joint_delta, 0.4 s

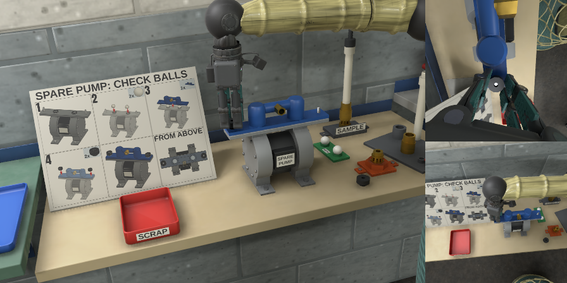R joints 105 -1 94 88 105 95 -158, 610 295 986, 0 -1 -100, -93 38 0, 28. Torso joints 484. Camera -312 551 1406, 87 -19 -45, -25 -96 -8

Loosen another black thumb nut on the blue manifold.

R499500501500502499499515
